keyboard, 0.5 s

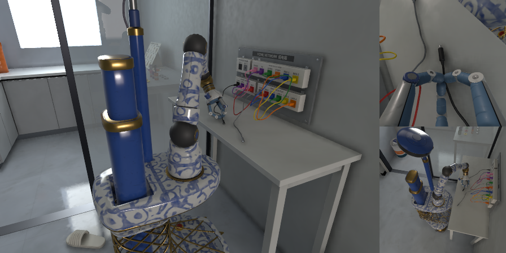R 165 424 1126, 40 79 -47, -51 62 60, 1, tips 0 -5 134, 6 7 135, -10 2 128. Base. Camera 443, 0 39 92, 100 1 0

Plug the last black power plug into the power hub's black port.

> a2 f6 w2 q1 x1 thumb 0 1 0 index -1 0 0 middle 1 0 -1
